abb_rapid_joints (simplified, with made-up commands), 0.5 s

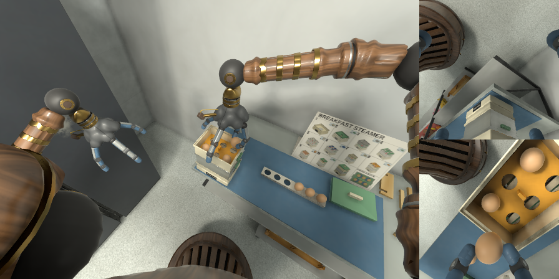R joints 19 104 -102 110 108 -80 110, 526 27 1148, -14 -9 -99, 90 -42 -9, 161, tips 0 -142 158, 140 0 160, 1 40 180, -41 -1 180. L joints -74 -61 97 130 84 -103 -93, 419 478 1095, 9 -26 -96, 44 88 -20, 195, tips 0 110 179, 110 0 179, 0 -110 179, -110 0 179. Torso joints 453. Base. Camera 109 20 1690, 59 13 -79, 22 -98 0
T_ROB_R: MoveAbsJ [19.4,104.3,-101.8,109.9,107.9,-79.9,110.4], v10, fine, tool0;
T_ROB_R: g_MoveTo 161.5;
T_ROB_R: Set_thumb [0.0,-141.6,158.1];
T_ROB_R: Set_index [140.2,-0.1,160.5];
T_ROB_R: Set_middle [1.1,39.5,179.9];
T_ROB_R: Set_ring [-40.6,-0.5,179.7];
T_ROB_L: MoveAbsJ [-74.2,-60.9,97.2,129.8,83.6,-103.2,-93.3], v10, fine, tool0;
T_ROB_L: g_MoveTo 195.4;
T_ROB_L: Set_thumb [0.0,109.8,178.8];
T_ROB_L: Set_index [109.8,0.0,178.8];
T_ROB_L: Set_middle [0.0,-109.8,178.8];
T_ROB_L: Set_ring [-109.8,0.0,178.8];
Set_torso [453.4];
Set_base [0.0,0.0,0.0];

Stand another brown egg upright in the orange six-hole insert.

T_ROB_R: MoveAbsJ [10.0,101.5,-103.3,103.4,106.4,-78.7,112.0], v200, fine, tool0;
T_ROB_R: g_MoveTo 146.8;
T_ROB_R: Set_thumb [0.0,-142.0,158.2];
T_ROB_R: Set_middle [-3.0,33.6,177.9];
T_ROB_R: Set_ring [-35.5,2.7,177.9];
T_ROB_L: MoveAbsJ [-74.2,-60.9,97.2,130.0,83.5,-103.2,-93.2], v10, fine, tool0;
Set_base [-0.1,0.1,0.0];
